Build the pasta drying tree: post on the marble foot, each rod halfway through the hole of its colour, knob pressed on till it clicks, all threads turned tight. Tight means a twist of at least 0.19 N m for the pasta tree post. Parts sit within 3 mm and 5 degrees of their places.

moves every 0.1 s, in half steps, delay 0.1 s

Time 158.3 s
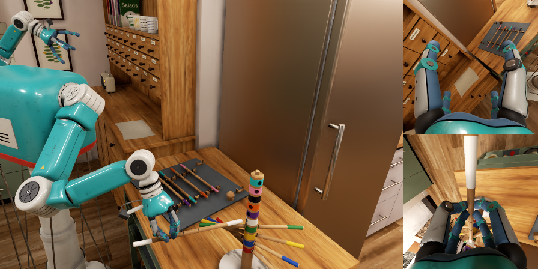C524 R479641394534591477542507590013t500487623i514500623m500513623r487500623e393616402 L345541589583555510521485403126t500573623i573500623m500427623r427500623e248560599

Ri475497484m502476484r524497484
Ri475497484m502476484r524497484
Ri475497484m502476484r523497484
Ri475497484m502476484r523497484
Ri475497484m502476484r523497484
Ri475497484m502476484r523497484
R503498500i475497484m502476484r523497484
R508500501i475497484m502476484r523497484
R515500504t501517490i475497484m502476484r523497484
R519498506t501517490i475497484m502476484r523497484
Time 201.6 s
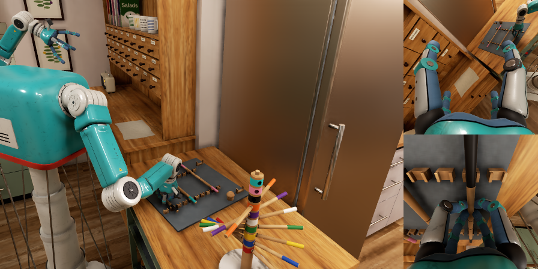C524 R462693503484597520402482510014t500486622i514500622m500513623r487500623e438631428 L345541589583555510521485403126t500573623i573500623m500427623r427500623e248560599

Rr524500484
Ri477500486
hold
R500494500
R500488500
R500474497
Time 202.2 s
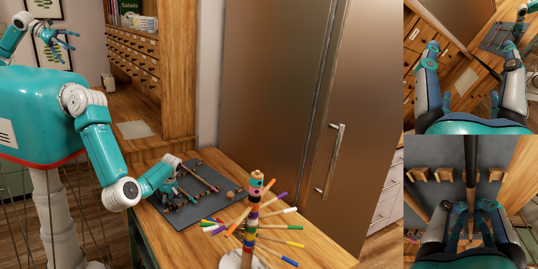C524 R462693503484597520402482510013t500487622i514500622m500513623r487500623e438631428 L345541589583555510521485403126t500573623i573500623m500427623r427500623e248560599

R501456492500502500500
R504434485502504499500
R508414474500504497500
R511400462502506496500
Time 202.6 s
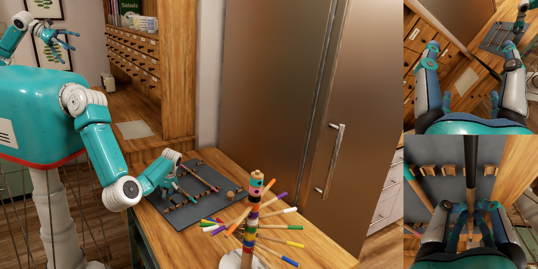C524 R462682501485597520402482512013t500487622i514500622m500513623r487500623e440627423 L345541589583555510521485403126t500573623i573500623m500427623r427500623e248560599

R513390453503508498500e501462454
R515386449503508498500e499460456
R515386446502508496500
R518386444502510496500e505444454
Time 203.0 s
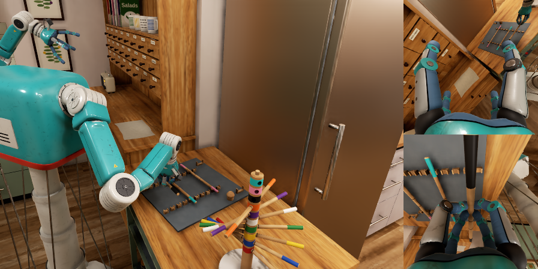C524 R466658491489597523403485518013t500487622i514500622m500513623r487500623e441618413 L345541589583555510521485403126t500573623i573500623m500427623r427500623e248560599

R517388442502510496500e507426445
R519390439504510495500e497430450
R520394433504510495500
R522400426504512495500
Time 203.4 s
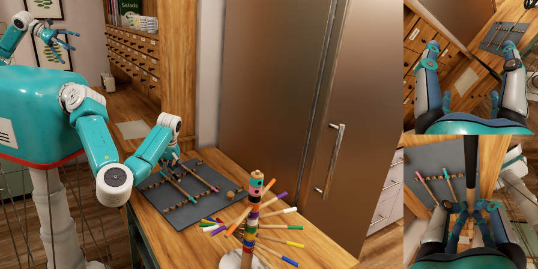C524 R470634478495596526404488525013t500487622i514500622m500513623r487500623e440604402 L345541589583555510521485403126t500573623i573500623m500427623r427500623e248560599

R526406421504514495500
R528420414504516492500
R533434406504516492500
R535450397504518492500t500514492i478501486m500476483r524501484
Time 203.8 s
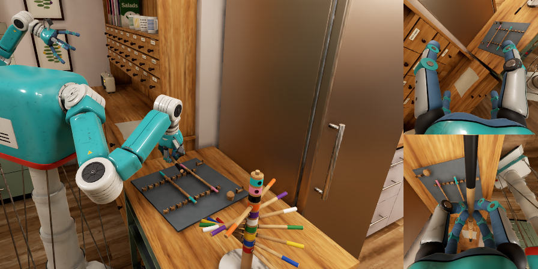C524 R476615460503596529407492535013t500487622i514500622m500513623r487500623e432597396 L345541589583555510521485403126t500573623i573500623m500427623r427500623e248560599

R538466387503520490500
R539480381503520488500
R539486381503520488500i478501486r524501484
R539492381502522489500i478501486r524501484
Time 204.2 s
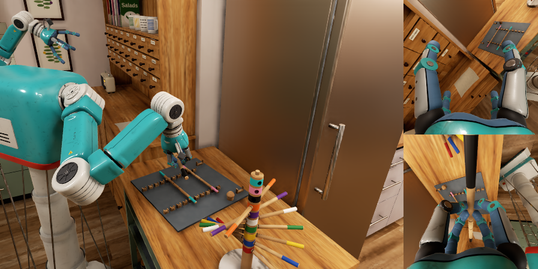C524 R485609435514594531412498548013t500487622i514500622m500513623r487500623e421596392 L345541589583555510521485403126t500573623i573500623m500427623r427500623e248560599

R541498380502522489500i478501486r524501484
R539502381502520489500i478501486r524501484
R541504380502522489500i478501486r524501484e496504501
R540508383500522487500i478502486r524502484e508508504
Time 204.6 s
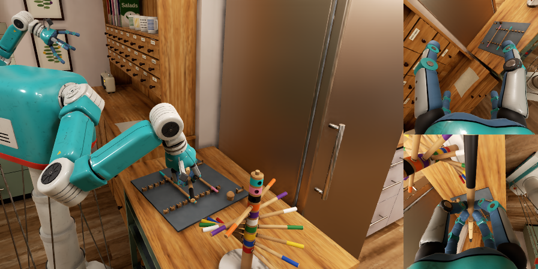C524 R493609412525592529420503560013t500487622i514500622m500513623r487500623e417595391 L345541589583555510521485403126t500573623i573500623m500427623r427500623e248560599

R541512385499522488500i478502486r524502484e511500502
R541514385499522488500i478502486r524502484
R541516385499520488500i478502486r524502484
R540520383499520488500i478502486r524502484
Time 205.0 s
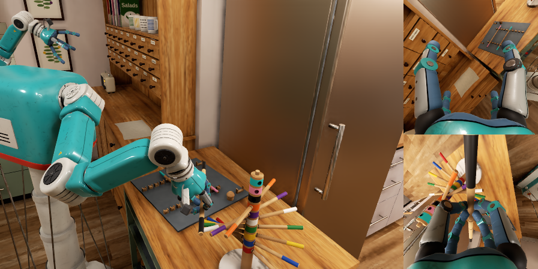C524 R501612386537590525431508572013t500487622i514500622m500513623r487500623e419595391 L345541589583555510521485403126t500573623i573500623m500427623r427500623e248560599

R543522383498522487500i478502486r524502483
R542522389498522487500i478502486r524502483
R542522399497520490500i478502486r524502483
R538520420496516491500i478502486r524502483
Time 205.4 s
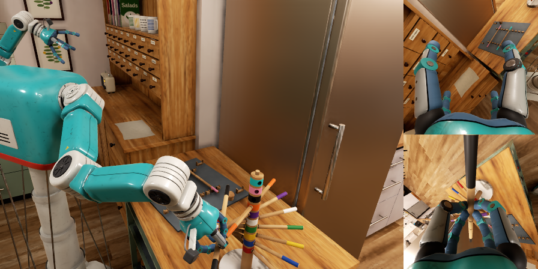C524 R510617361548586518444514582013t500487622i514500622m500513623r487500623e427589391 L345541589583554510521485403126t500573623i573500623m500427623r427500623e248560599

R532514446497514492500i478502486r524502483
R525508474t500513492i478502486r524502483
R515502496499504498500i478502486m499475482r524502483
R506498505i478502486r524502483
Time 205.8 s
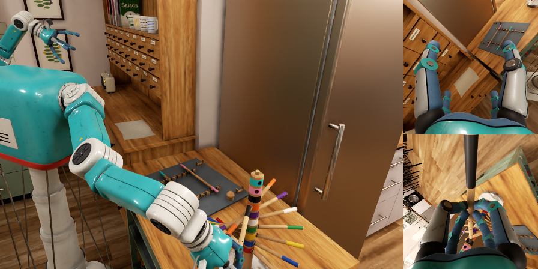C524 R517621348553584512453518586013t500487622i514500622m500513623r487500623e438582394 L345541589583555510521485403126t500573623i573500623m500427623r427500623e248560599

R502498503499502498500i478502486r524502483
Ri478502487r524502484
Ri478502487r524502484
Ri478502487r524502484
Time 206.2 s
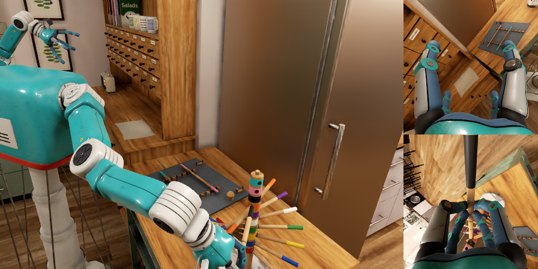C524 R517621348554584510454519587013t500487622i514500622m500513623r487500623e437583393 L345541589583555510521485403126t500573623i573500623m500427623r427500623e248560599

Ri478502486m499475482r524502483
Ri478502486m499475482r524502483
R501496504i478502486m499475482r524502483
R503496510498498501500i478503486m499475482r524502483
R506496515i478503486m499475482r524503483
R508494517i478503486m499475482r524503483e496516505
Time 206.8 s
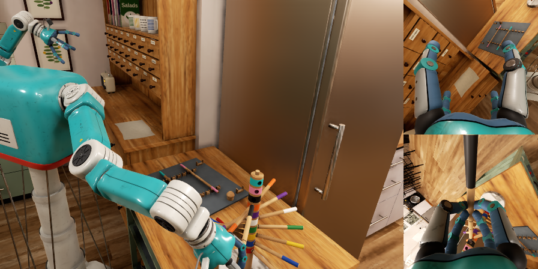C524 R518620350553584510453519586013t500487622i514500622m500513623r487500623e437584393 L345541589583555510521485403126t500573623i573500623m500427623r427500623e248560599

R506496515t500513493i478503487m499475482r524503484
R503498510500500500500i478503487m499475482r524503484
R502498506i478503487m499475482r524503484
Ri478503487m499475482r524503484
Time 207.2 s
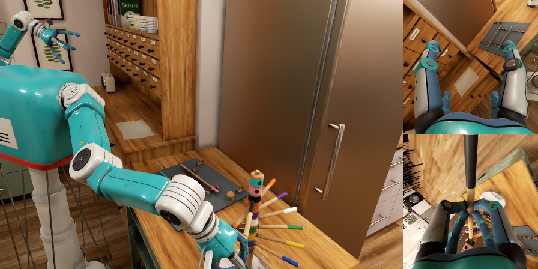C524 R519620353553584510453519586013t500486622i514500622m500513623r487500623e436587394 L345541589583555510521485403126t500573623i573500623m500427623r427500623e248560599

Ri478503487m499475482r524503484
Ri478503487m499475482r524503484
Ri478503487m499475482r524503484
Ri478503487m499475482r524503484
Ri478503487m499475482r524503484
Ri478503487m499475482r524503484
Ri478503487m499475482r524503484
R500498503i478503487m499475482r524503484
R502498506i479503487m499475482r524503484
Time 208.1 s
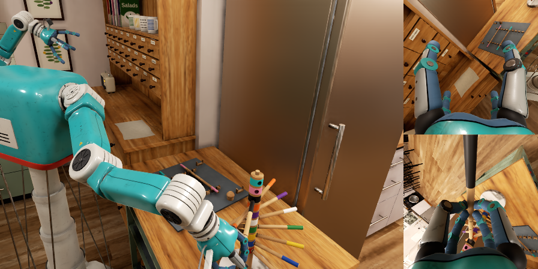C524 R519620353553584510453519586013t500486622i514500622m500513623r487500623e436587394 L345541589583555510521485403126t500573623i573500623m500427623r427500623e248560599

R504498509i479503487m499475482r524503484
R506498515i478503487m499474482r524503484
R505498516i478503487m499474482r524503484
R505498514i479503487m499474482r524503484
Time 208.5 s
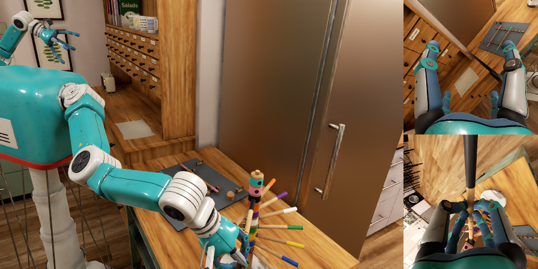C524 R520620356553584510453520586013t500486622i514500622m500513623r487500623e435588394 L345541589583555510521485403126t500573623i573500623m500427623r427500623e248560599

R503498510i479503487m499474482r524503484
Ri479503487m499474482r524503484
Ri479503487m499474482r524503484
Ri479503487m499474482r524503484
Ri479503487m499474482r524503484
Ri479503487m499474482r524503484
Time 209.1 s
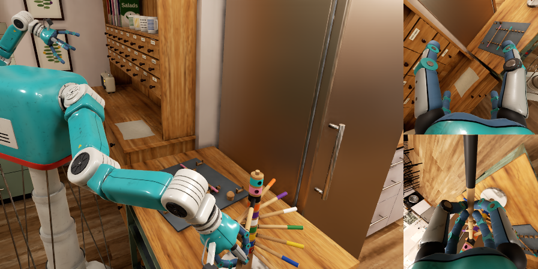C524 R521620357553584510453519586013t500486622i514500622m500513623r487500623e435589394 L345541589583555510521485403126t500573623i573500623m500427623r427500623e248560599

Ri479503487m499474482r524503484
R501498502i479503487m499474482r524503484
R502498506i479503487m499474481r524503484
R505498516i479503487m499474481r524503484
R509498528i479503487m499474481r524503484
R515496544i479504487m499474481r524503484
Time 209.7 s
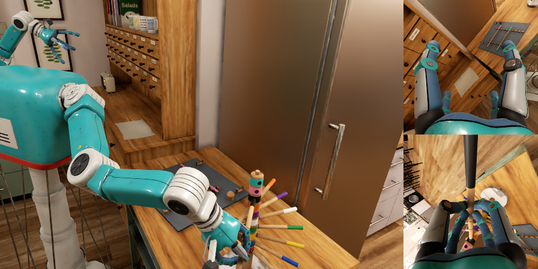C524 R522620361553584510453519586013t500486622i514500622m500513623r487500623e434591394 L345541589583555510521485403126t500573623i573500623m500427623r427500623e248560599

R517496557498500501500i479504487m499474481r524503484
R520498565i479504487m499474481r524503484e500526510
R521500569i479504487m499474481r524503484e507528512
R522500571i479504487m499474481r524503484
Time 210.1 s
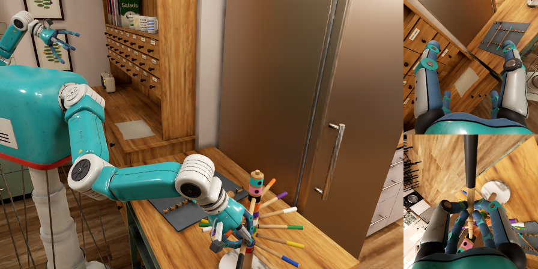C524 R526620374553584509453520586013t500486622i514500622m500513623r487500623e434596396 L345541589583555510521485403126t500573623i573500623m500427623r427500623e248560599

R522498571i479504487m499474481r524503484
R523498568i479504487m499474481r524503484
R522498566i479504487m499474481r524504484
R518498554i479504487m499474481r524504484
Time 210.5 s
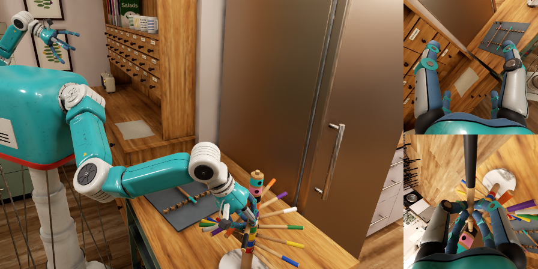C524 R531620389553584509453520586013t500486622i514500622m500513623r487500623e436599398 L345541589583555510521485403126t500573623i573500623m500427623r427500623e248560599

R511498539i479504487m499474481r524504484
R507498522i479504487m499474481r524504484
Ri479504487m499474481r524504484
Ri479504487m498474481r524504484
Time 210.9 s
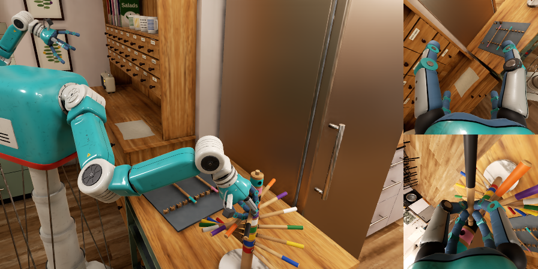C524 R533620395553584509453520586013t500486622i514500622m500513623r487500623e437600399 L345541589583555510521485403126t500573623i573500623m500427623r427500623e248560599

Ri479504487m498474481r524504484
Ri479504487m498474481r524504484
Ri479504487m498474480r524504483
Ri479504487m498474480r524504483
Rt500513493i479504487m498474480r524504483
Ri479504487m498474480r524504483
R502498503i479504487m498474480r524504483e505508506
R504498509i479504487m498474481r524504484
R506498515i479504487m498474481r524504484
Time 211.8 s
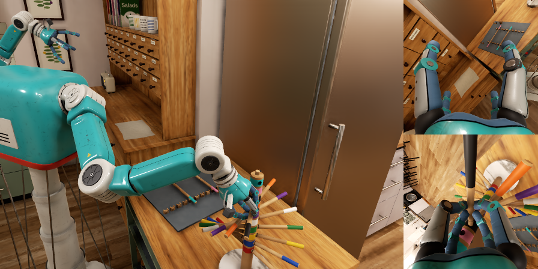C524 R533620395553584509453520586013t500486622i514500622m500513622r487500623e438600399 L345541589583555510521485403126t500573623i573500623m500427623r427500623e248560599

R506498518i479504487m498474481r524504484
R505498514i479504487m498474481r524504484
Ri479504487m498474480r524504483
R501498502i479504487m498474480r524504483
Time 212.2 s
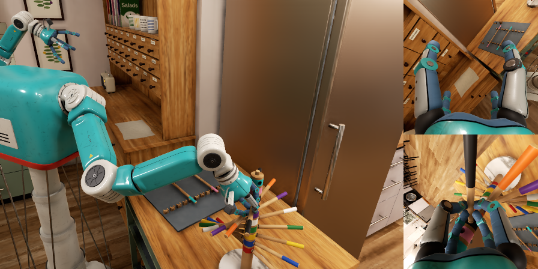C524 R534620398553584509453520586013t500486622i514500622m500513622r487500623e439601400 L345541589583555510521485403126t500573623i573500623m500427623r427500623e248560599

Ri479504487m498474480r524504483
Ri479504487m498474480r524504483
Rt500506497i489502495m499485492r513502493
Rt500499500i499500500m500499500r501500500
Rt500498500i501500500m500502500r498500500
Rt500497500i502500500m500503500r497500500
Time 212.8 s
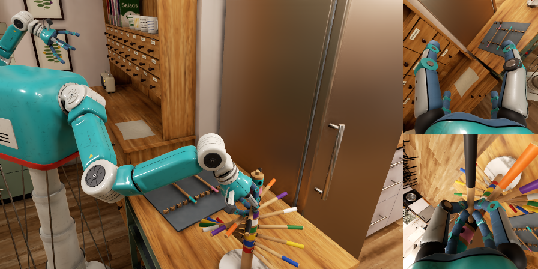C524 R534620399553584509453520586015t500485622i515500623m500514623r487500623e439601400 L345541589583555510521485403126t500573623i573500623m500427623r427500623e248560599

Rt500497500i503500499m500504500r496500500
Rt500492500i508500499m500509500r490500500
Rt500491500i510500499m500512500r489500500
Rt500494500i508500500m500508500r492500500
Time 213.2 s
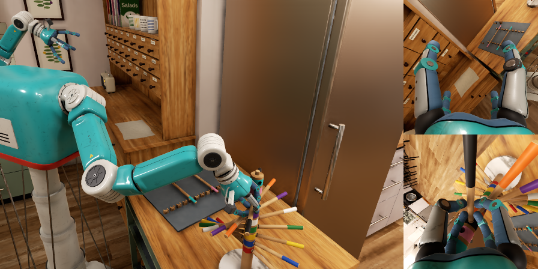C524 R534620399553584509453520586027t500479622i520500622m500519623r481500623e439601400 L345541589583555510521485403126t500573623i573500623m500427623r427500623e248560599

Rt500497501i504500501
hold
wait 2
R494492499t500505500i496500500m500497500r503500500
R491486502i495500500m500496500r504500500
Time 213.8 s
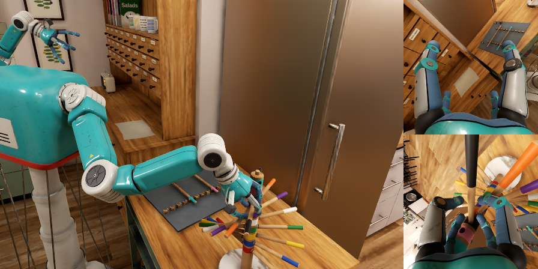C524 R534620399553584509453520586038t500474623i526500623m500525623r475500623e439601400 L345541589583555510521485403126t500573623i573500623m500427623r427500623e248560599

R480480510498498504500i495500500r504500500
R467476522495496506500i498500500m500499500r501500500
R452476543492490509500t500506497i492500497m500493497r508500497
R439482562490486513500t500501500i499500500m500498500r501500500
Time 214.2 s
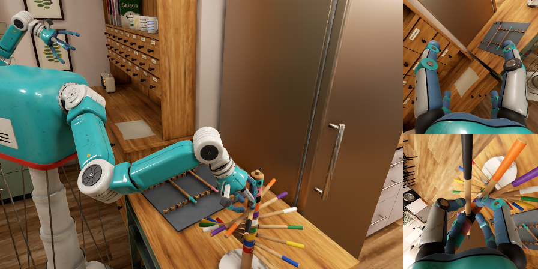C524 R530617401551585508451521585030t500479623i521500623m500522623r478500623e437600399 L345541589583555510521485403126t500573623i573500623m500427623r427500623e248560599

R432494580484484515500t500504499i495500498m500495499r505500499
R433502592481482514500t500506498i491500496m500492497r508500497
R435510598481480511500t500498501i502500501m500501501r499500501e493506500
R437516599483480508500
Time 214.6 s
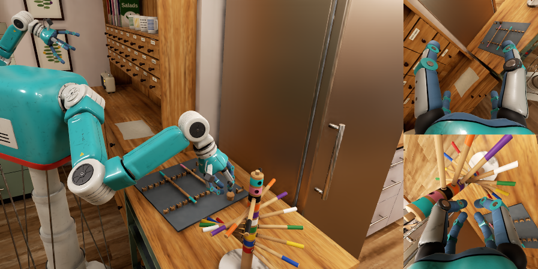C524 R514615420541591503438526574017t500485621i514500620m500515621r485500621e432599396 L345541589583555510521485403126t500573623i573500623m500427623r427500623e248560599

R441522601484480505500
R445526600484478502500r497500501
R452532603487476500500
R460538604490474497500
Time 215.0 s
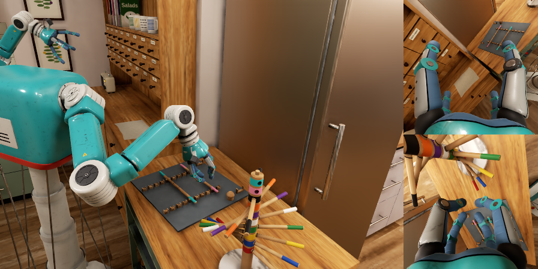C524 R502621442539592497427533560026t500480623i520500623m500520623r481500623e434601398 L345541589583555510521485403126t500573623i573500623m500427623r427500623e248560599

R467542604493474498500
R475546603497472500500
R482550603500472503500
R489554603501472504500
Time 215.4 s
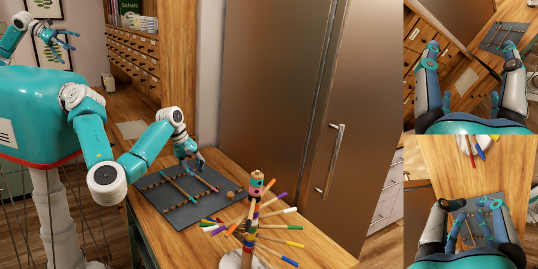C524 R495631465541591501417536542027t500480623i520500623m500520623r480500623e443605405 L345541589583555510521485403126t500573623i573500623m500427623r427500623e248560599

R496556602503474508500
R504558599505476514500
R509560600508478517500
R515562598507480520500
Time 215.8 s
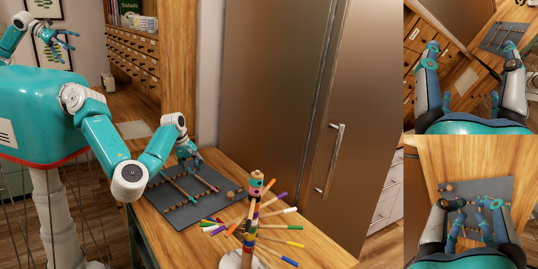C524 R494642485534594509409530528027t500480623i520500623m500520623r480500623e451610414 L345541589583555510521485403126t500573623i573500623m500427623r427500623e248560599

R519562596507484522500
R523562595508488524500
R525564594507492527500
R527564594506494528500
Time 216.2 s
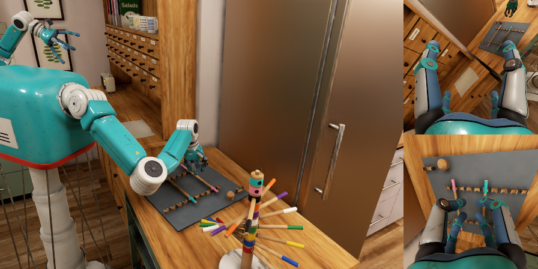C524 R499659509514597518402511517027t500480623i520500623m500520623r480500623e463618437 L345541589583555510522485403126t500573623i573500623m500427623r427500623e248560599

R532564593506494528500e523528612
R532564591505496526500
R526564578501496524500
R522560563500496520500
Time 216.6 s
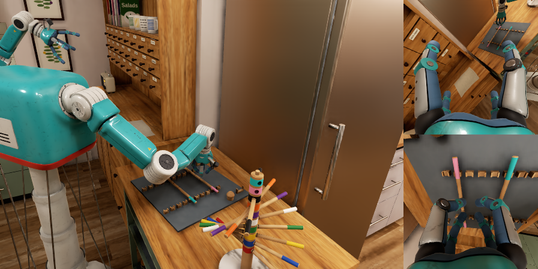C524 R504672527495598521401492513027t500480623i520500623m500520623r480500623e467621456 L345541589583555510522485403126t500573623i573500623m500427623r427500623e248560599

R517554542500498513500
R511544524500500507500
R504530509
R503518500
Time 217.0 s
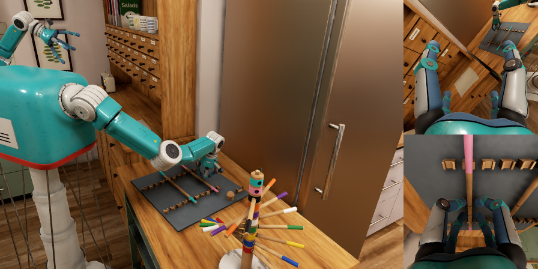C524 R507684538484597520402481511027t500480623i520500623m500520623r480500623e468621474 L345541589583555510521485403126t500573623i573500623m500427623r427500623e248560599

hold
R499500498
hold
hold
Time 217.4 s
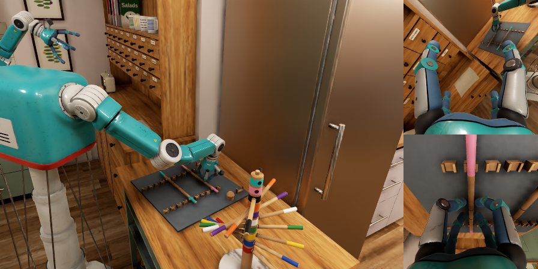C524 R508686538484597520402481511027t500480623i520500623m500520623r480500623e468621475 L345541589583555510521485403126t500573623i573500623m500427623r427500623e249560599

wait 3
R500504497
R500512497
R499520498499498498500
R499526498
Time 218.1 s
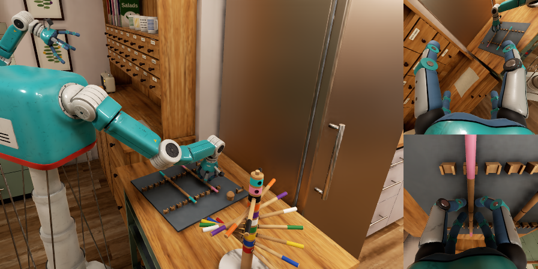C524 R508689538484597520402482511027t500480623i520500623m500520623r480500623e467621476 L345541589583555510521485403126t500573623i573500623m500427623r427500623e249560599

R500522497
R500516497499500498500
hold
hold
